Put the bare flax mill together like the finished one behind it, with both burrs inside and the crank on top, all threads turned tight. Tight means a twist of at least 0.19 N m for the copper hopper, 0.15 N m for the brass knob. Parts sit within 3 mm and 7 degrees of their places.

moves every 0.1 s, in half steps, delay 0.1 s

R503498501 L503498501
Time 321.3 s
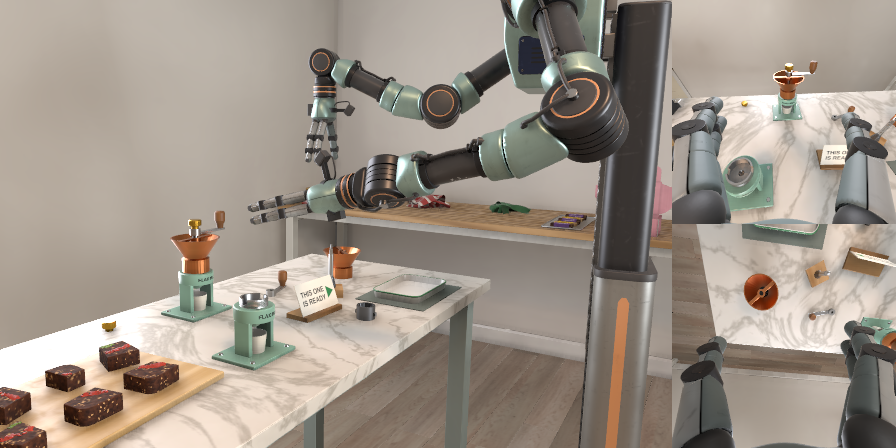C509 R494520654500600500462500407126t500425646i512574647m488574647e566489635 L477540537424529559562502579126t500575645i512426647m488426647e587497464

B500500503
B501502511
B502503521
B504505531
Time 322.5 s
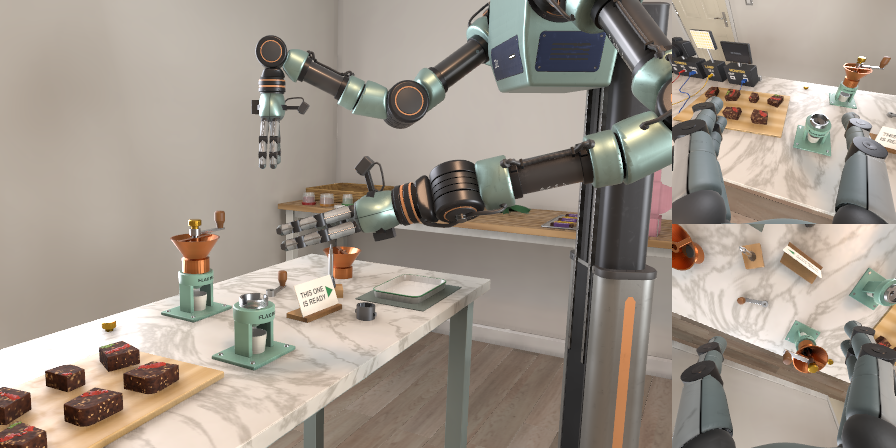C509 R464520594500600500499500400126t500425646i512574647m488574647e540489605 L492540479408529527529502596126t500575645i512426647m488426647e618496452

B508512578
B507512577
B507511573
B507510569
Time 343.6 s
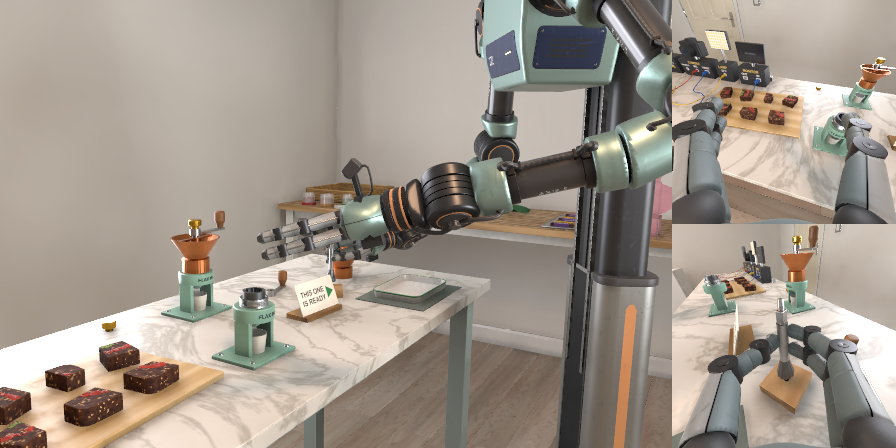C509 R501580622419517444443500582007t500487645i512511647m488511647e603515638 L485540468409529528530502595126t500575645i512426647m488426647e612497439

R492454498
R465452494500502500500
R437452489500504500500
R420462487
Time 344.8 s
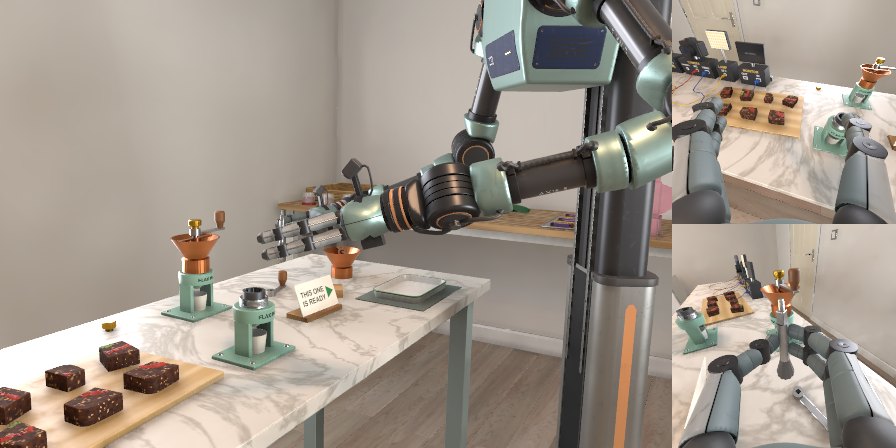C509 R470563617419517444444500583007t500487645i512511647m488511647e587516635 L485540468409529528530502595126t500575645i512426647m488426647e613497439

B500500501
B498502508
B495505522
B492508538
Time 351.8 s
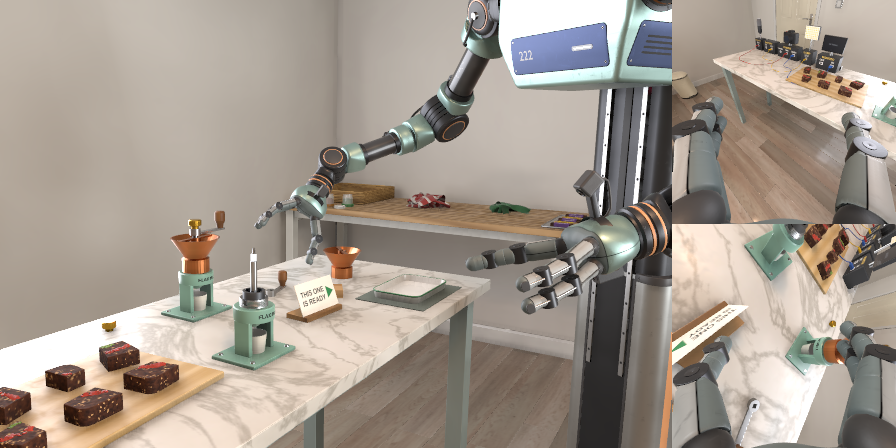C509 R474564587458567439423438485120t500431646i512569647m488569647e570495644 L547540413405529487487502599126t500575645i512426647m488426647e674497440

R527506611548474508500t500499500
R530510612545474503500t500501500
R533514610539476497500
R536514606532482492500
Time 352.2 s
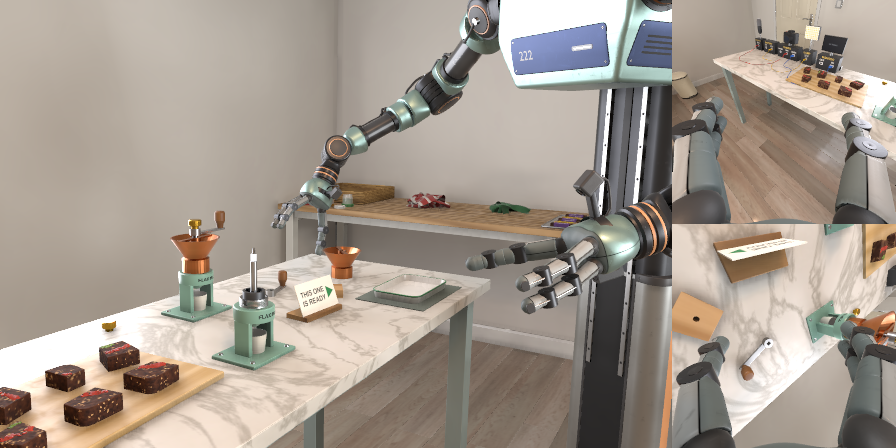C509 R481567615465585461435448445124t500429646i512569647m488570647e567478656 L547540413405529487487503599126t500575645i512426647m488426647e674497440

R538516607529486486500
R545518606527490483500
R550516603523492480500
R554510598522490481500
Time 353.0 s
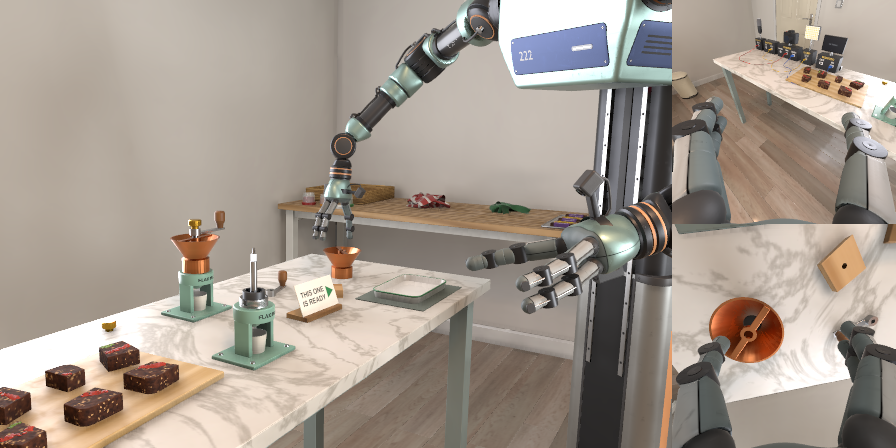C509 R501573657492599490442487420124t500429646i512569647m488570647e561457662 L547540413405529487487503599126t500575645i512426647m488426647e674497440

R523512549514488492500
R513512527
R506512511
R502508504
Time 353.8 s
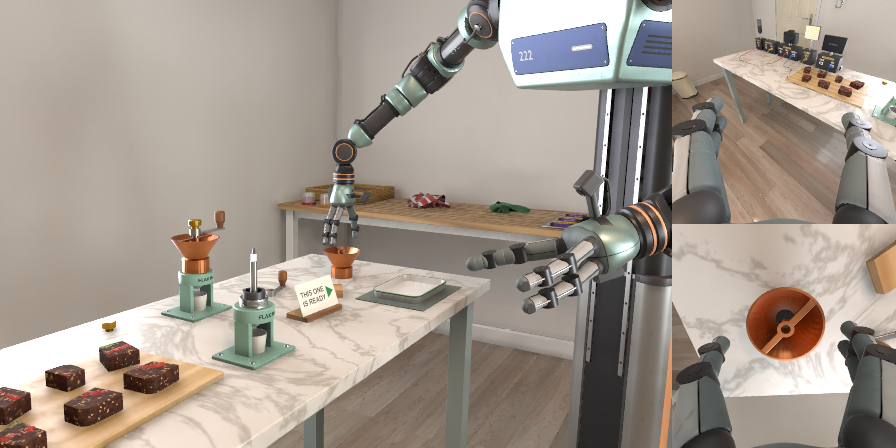C509 R507577669500600499448499415124t500429646i512569647m488570647e565464661 L547540413405529487487503599126t500575645i512426647m488426647e674497440

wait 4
R501498497
hold
hold
hold
R502510499502500499500
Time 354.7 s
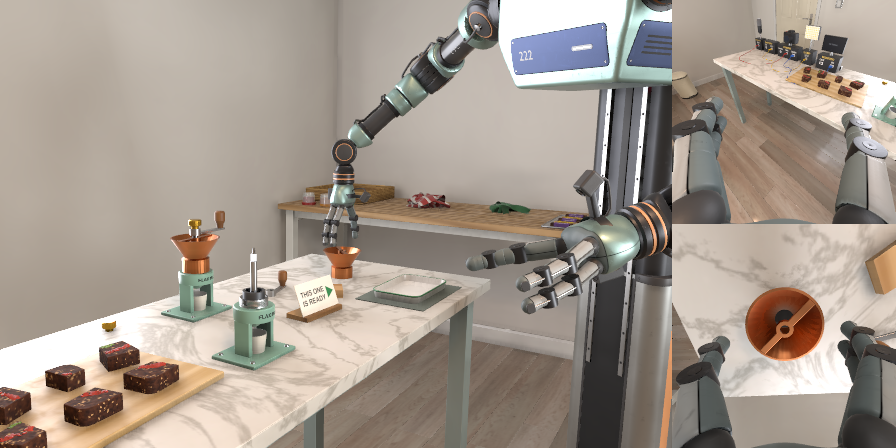C509 R507577668500600499448499415124t500429646i512569647m488570647e565464661 L547540413405529487487503599126t500575645i512426647m488426647e674497440

R501522497t500504500i500496500m500496500
R502526495i500495500m500495500
R503526496t500504500i500495500m500495500
R502524499t500503500i500495500m500495500
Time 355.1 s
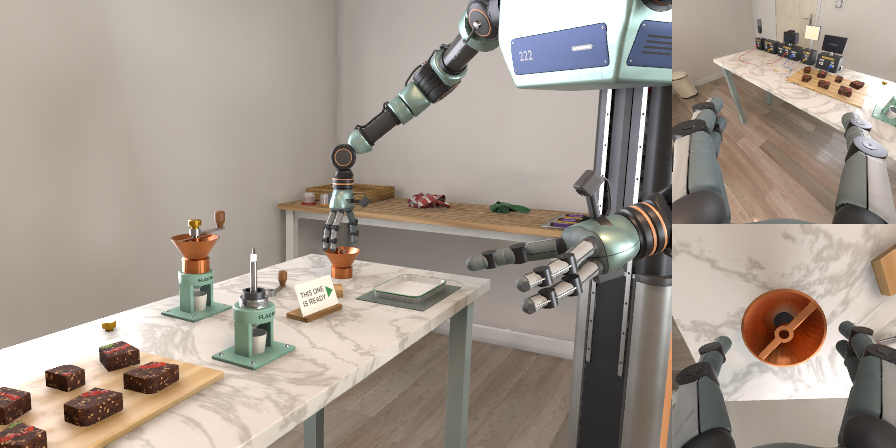C509 R507581668500600500448500414118t500432646i512566647m488567647e567471659 L547540413405529487487503599126t500575645i512426647m488426647e674497440

R500518500t500503500i500495500m500495500
R502508499i500495500m500495500
R503502501t500503500i500495500m500495500
Rt500503500i500495500m500495500
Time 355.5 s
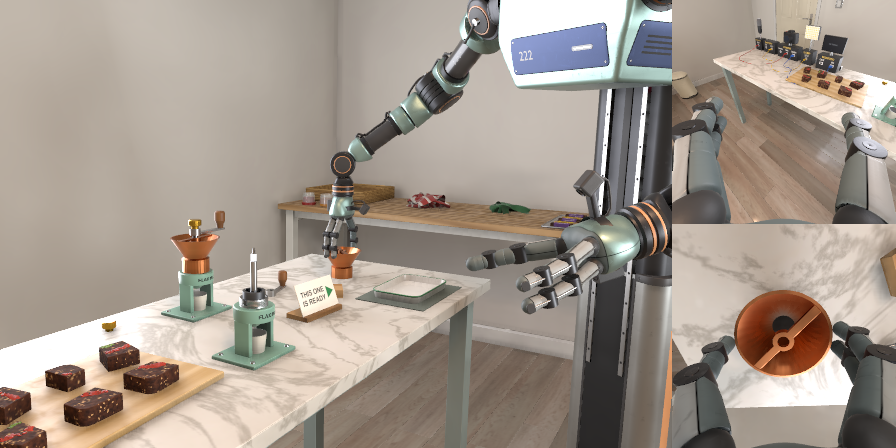C509 R506585668500600500448500415108t500435646i512561647m488561647e568477656 L547540413405529487487503599126t500575645i512426647m488426647e674497440

Rt500503500i500495500m500495500
Rt500503499i500495500m500495500
Rt500504499i500499500m500495500
Rt500502500i500498500m500498500
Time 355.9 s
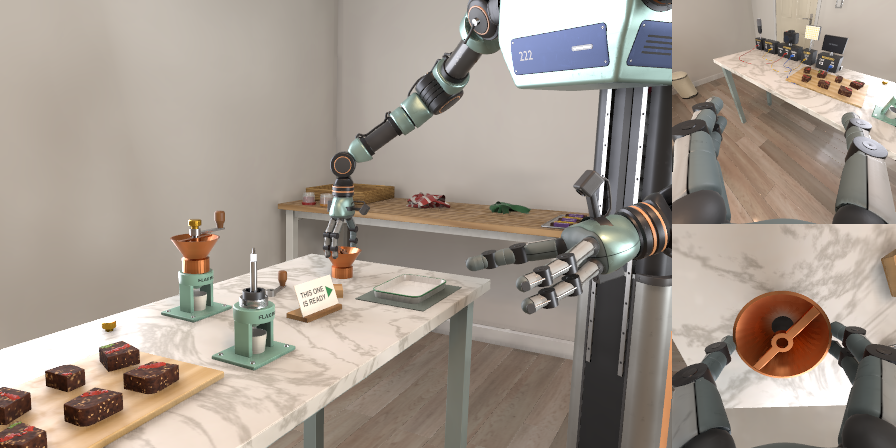C509 R507585668500600500448500415100t500438646i512556646m488556647e568478656 L547540413405529487487503599126t500575645i512426647m488426647e674497440

Rt500506502i500495501m500496501
R502492499t500511502i500491501m500492501
R502476499t500512502i500491501
R498460496501496502500t500514501i500489501m500489501
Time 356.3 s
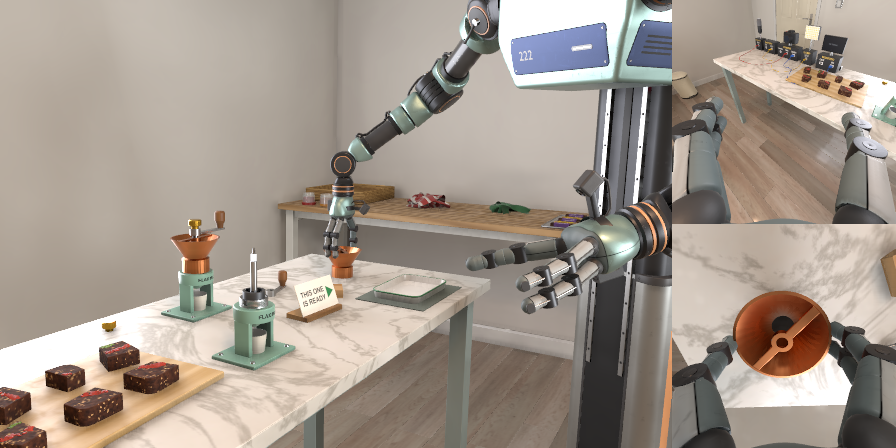C509 R507585668500600500448500415098t500439646i512555647m488555647e568477657 L547540413405529487487503599126t500575645i512426647m488426647e674497440

R487450477501484502500
R477446451501468502500
R465452424502450504500m500490500
R453458403502434508500
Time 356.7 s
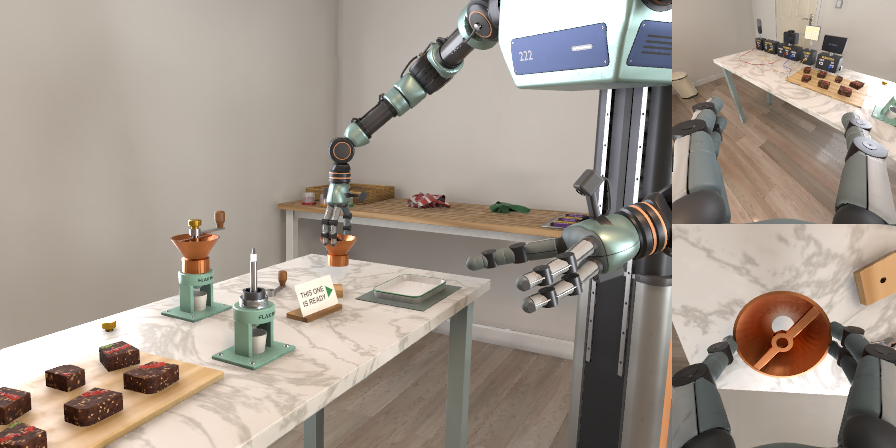C509 R504576663499600501459500409098t500440646i512555647m488555647e564465661 L547540413405529487487503599126t500575645i512426647m488426647e674497440

R448462394504426511500
R448464394506426515500
R454468395505430518500
R455468394506434519500
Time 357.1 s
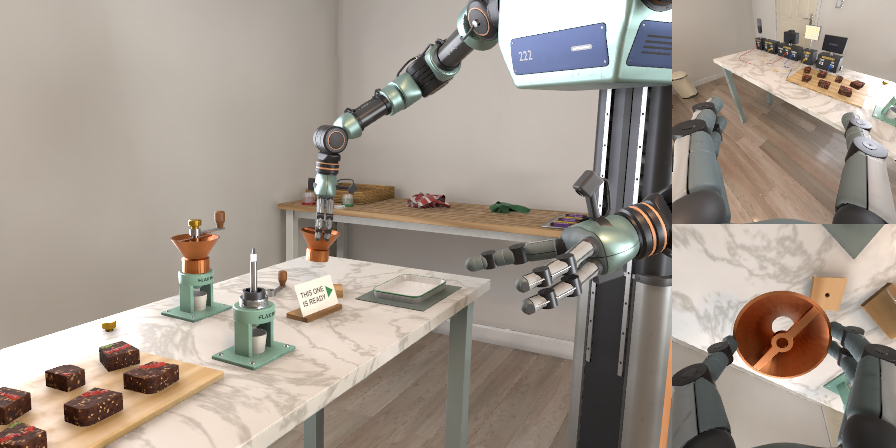C509 R491567638489599502517504402098t500440646i512555647m488554646e562467660 L546540413405529487487503599126t500575645i512426647m488426647e674497440

R454466391507438521500
R455464393507446521500
R456462392507450521500
R459462392507456521500
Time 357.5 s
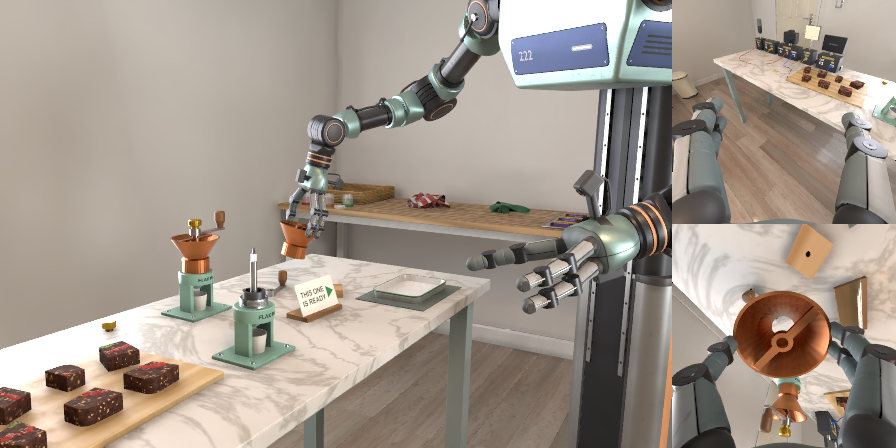C509 R480560614474596499558515420098t500440646i512555647m488555646e564482652 L547540413405529487487503599126t500575645i512426647m488426647e674497440

R463462392507462517500
R466462389508464514500
R470462391508468510500
R470458387506470503500
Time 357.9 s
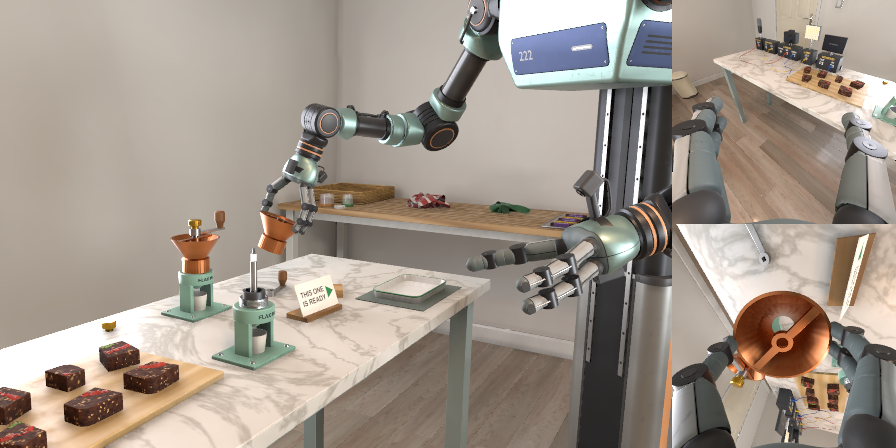C509 R472553594464593496574525438098t500440646i512555647m488555646e562500635 L547540413405529487487503599126t500575645i512426647m488426647e674497440

R475458388506470499500
R478458386507468496500
R481458387509468491500
R487458389508466486500
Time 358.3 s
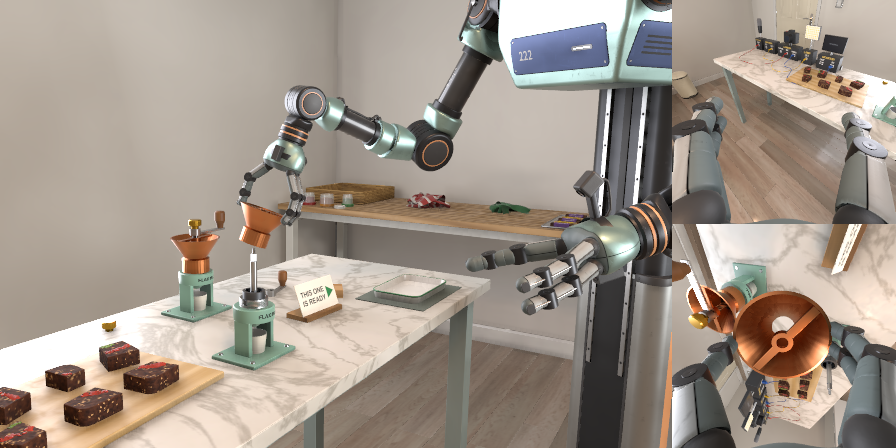C509 R465544568466594492587528459098t500440646i512555647m488555646e554511607 L547540413405529487487502599126t500575645i512426647m488426647e675497440

R492454386508462482500
R497454387512458480500
R502454387513456479500
R507460393513456479500
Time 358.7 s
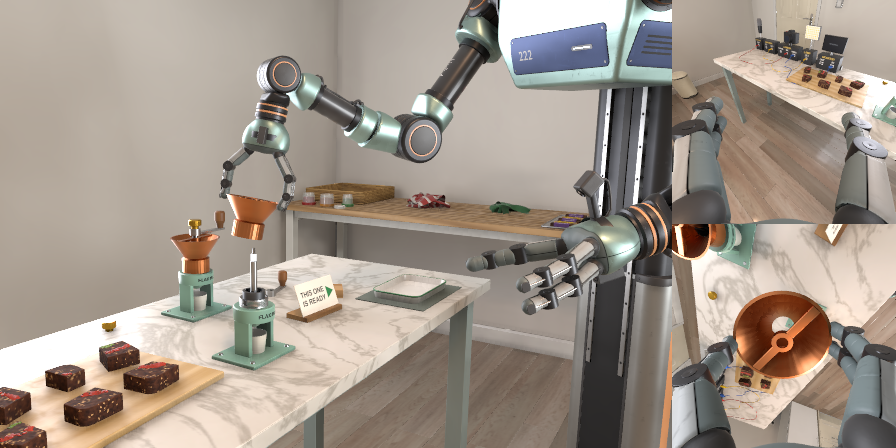C509 R463534540484598492598516492098t500440646i512555647m488554646e542507577 L547540413405529487487502599126t500575645i512426647m488426647e675497440

R512470406513460482500
R514486426512464484500
R511516457509476491500
R506536483504490495500
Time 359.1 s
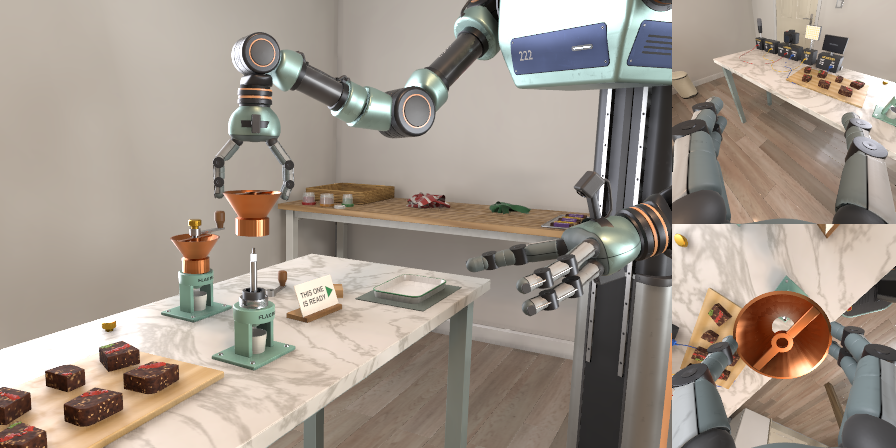C509 R465529522498600499598502519098t500440646i512555647m488554646e534494557 L547540413405529487487502599126t500575645i512426647m488426647e675497440

R503540496
R501532502
R500518504498500501500
R502506504
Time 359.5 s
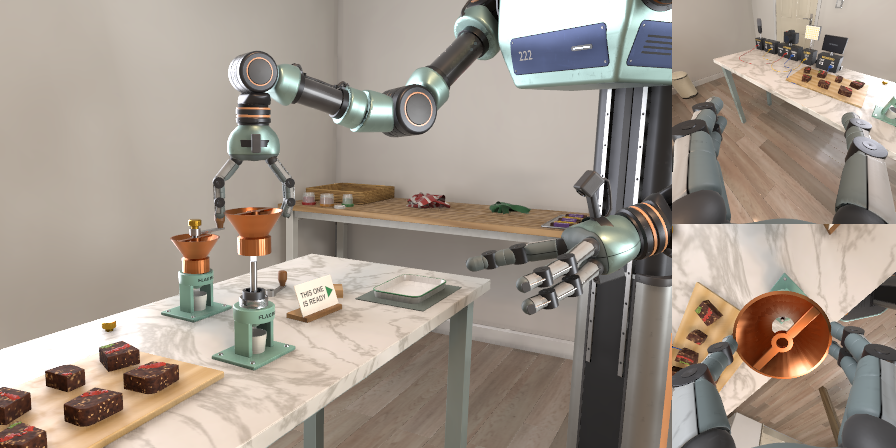C509 R465538520500600501597500523098t500440646i512555647m488554646e535493555 L547540413405529487487502599126t500575645i512426647m488426647e675496440

R502500504
hold
hold
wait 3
R501498506
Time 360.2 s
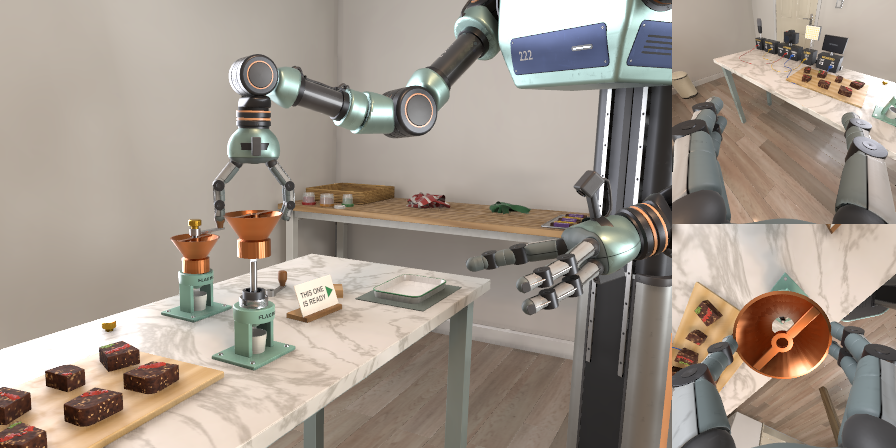C509 R465539520500600500597500523098t500440646i512555647m488554646e535494556 L547540413405529487487502599126t500575645i512426647m488426647e675497440

hold
hold
hold
R502516504501500502500
R501534506504500503500
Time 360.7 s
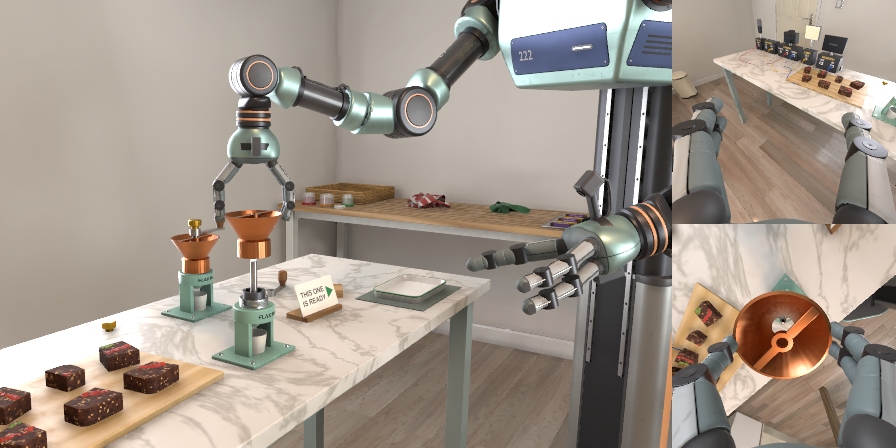C509 R465539520500600500597500523098t500440646i512555647m488554646e535494556 L547540413405529487487502599126t500575645i512426647m488426647e675497440

R503544505
R502542504
R502540504
R500530504
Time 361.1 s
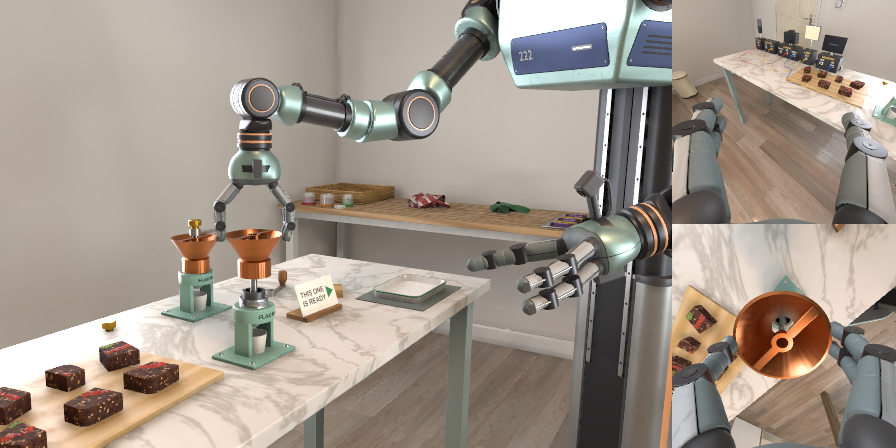C509 R465548521499600502597500523098t500440646i512555647m488554646e536495556 L547540413405529487487502599126t500575645i512426647m488426647e675497440

R502528504
R502526504
R502526504
R502526504
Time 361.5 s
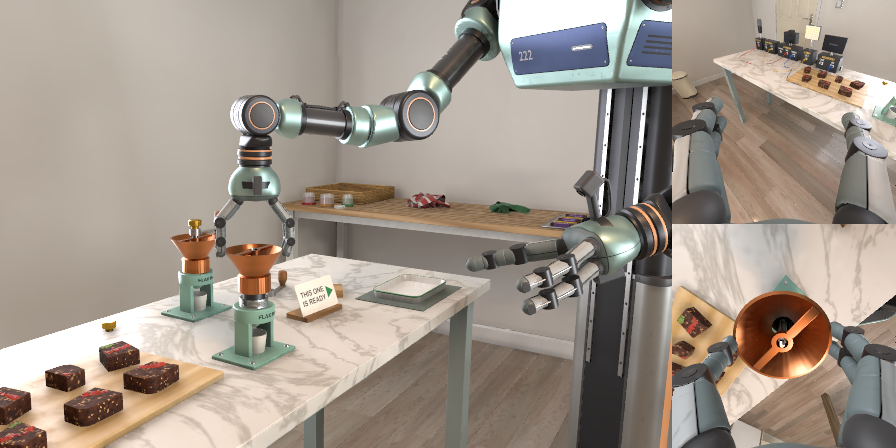C509 R465556521499600502597501523098t500440646i512555647m488554646e536496557 L547540413405529487487502599126t500575645i512426647m488426647e675497440

R502522504
R502518504
R505516502500500500500
hold
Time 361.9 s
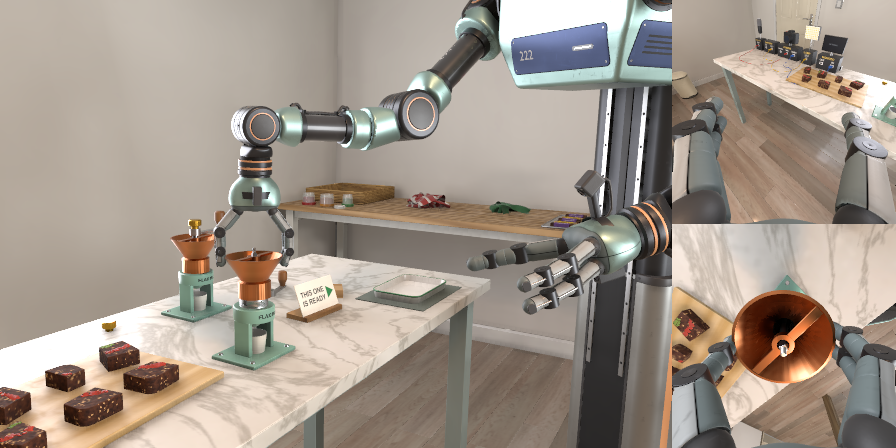C509 R465560521498600502597502523094t500441646i512553647m488552646e536495557 L547540413405529487487502599126t500575645i512426647m488426647e675497440

hold
R504504503
hold
R505500504
R505494502
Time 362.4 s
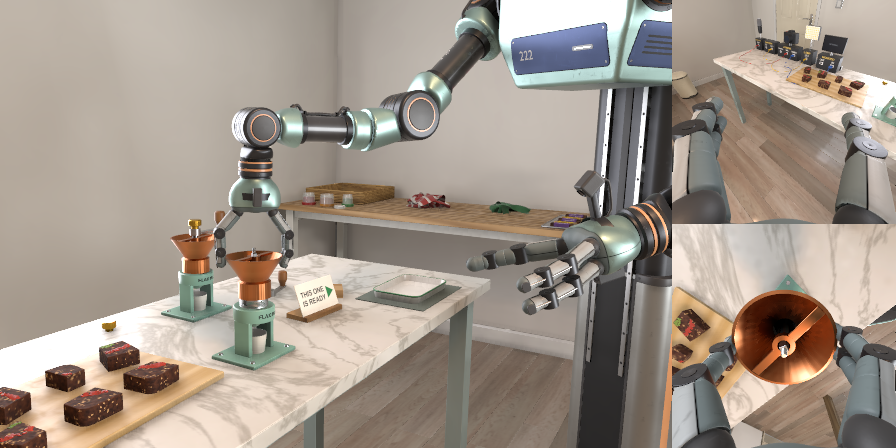C509 R465560521497600502597502523093t500442646i512553647m488552646e536496557 L547540413405529487487502599126t500575645i512426647m488426647e675497440

R504492498504500500500
R502492495508500502500
hold
hold
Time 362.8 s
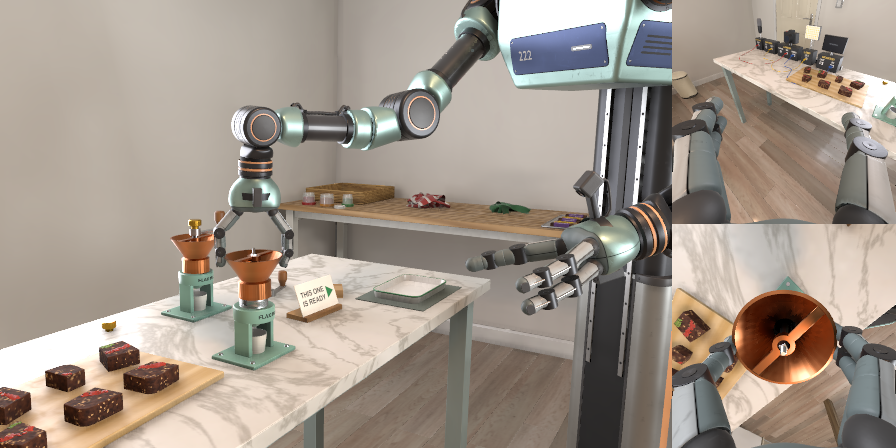C509 R465560520497600505597502523093t500442646i512552647m488552646e537495556 L546540413405529487487502599126t500575645i512426647m488426647e675497440

hold
Ri500493500m500493501
hold
R501498502498500501500
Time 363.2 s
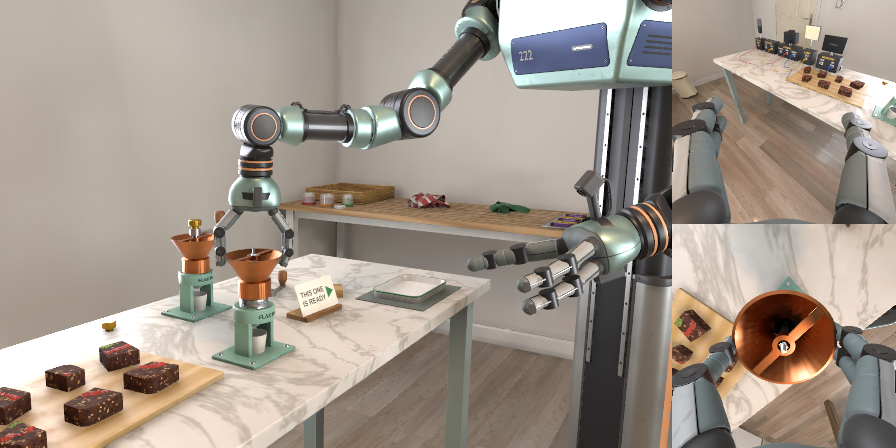C509 R465559520497600505597502523093t500442646i512552647m488552646e536495555 L547540413405529487487502599126t500575645i512426647m488426647e675496440

R501498502497500504500
R502498504
R502498504
hold
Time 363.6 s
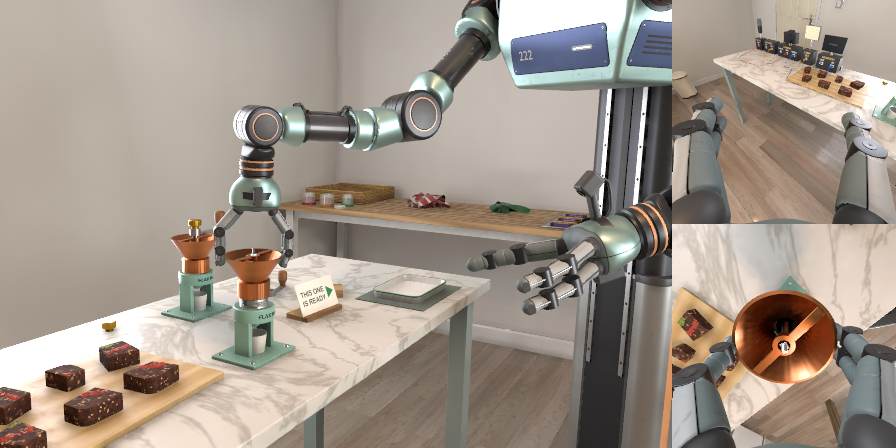C509 R464559520495600504597504523093t500442646i512553647m488552646e537496556 L547540413405529487487502599126t500575645i512426647m488426647e675497440

hold
R501496502497500499500
hold
R501498502497500499500
R501500502
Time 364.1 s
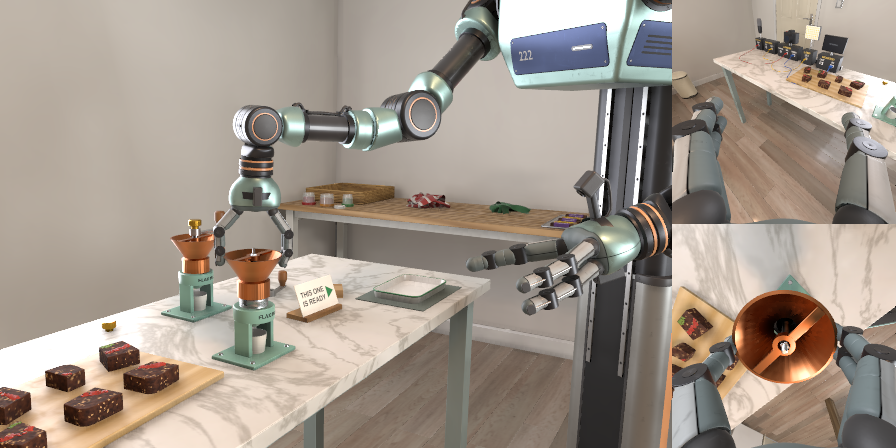C509 R464559520495600503597504523093t500442646i512553647m488552646e537496556 L547540413405529487487502599126t500575645i512426647m488426647e675497440

R502502504
R502504504
hold
hold
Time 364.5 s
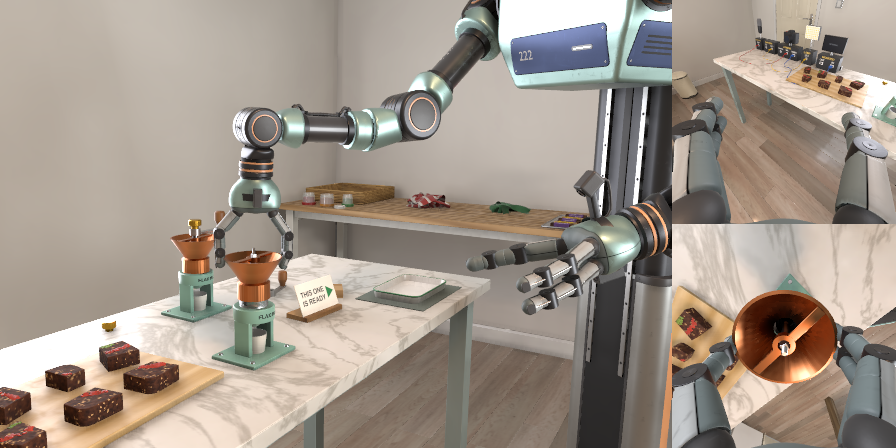C509 R464560520496600503597504523093t500442646i512553647m488552646e537496556 L547540413405529487487502599126t500575645i512426647m488426647e675497440

hold
R502500504
R502506504
R502508504
R501506502
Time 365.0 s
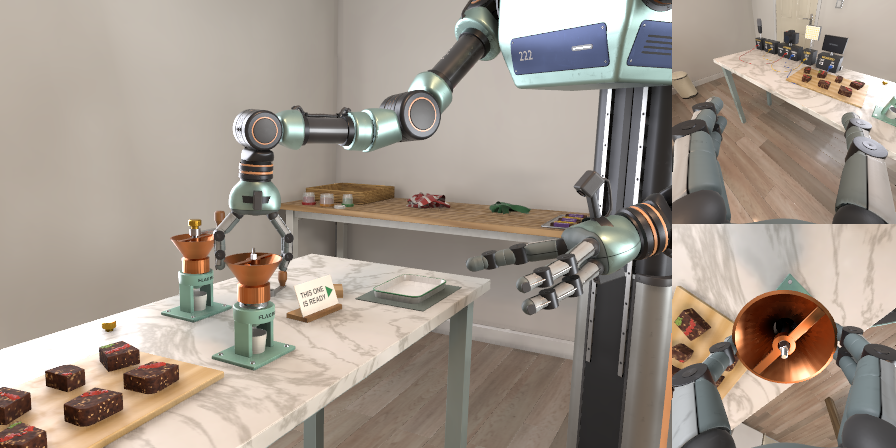C509 R464561520496600503597504523093t500442646i512553647m488552646e537496556 L547540413405529487487502599126t500575645i512426647m488426647e675497440

R501504502
hold
R501500502
hold
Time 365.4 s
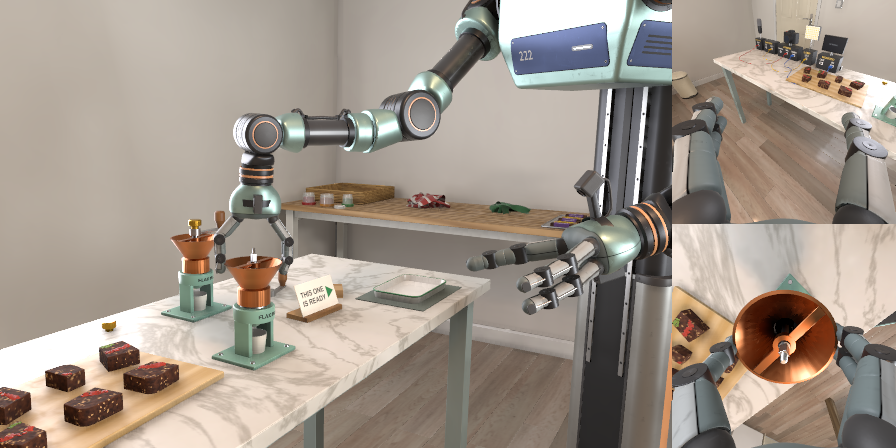C509 R464563520495600503597504523093t500442646i512553646m488553646e537496556 L547540413405529487487502599126t500575645i512426647m488426647e675497440

hold
R501500502500530500500
R501500502500560500500
R501500502500586500500
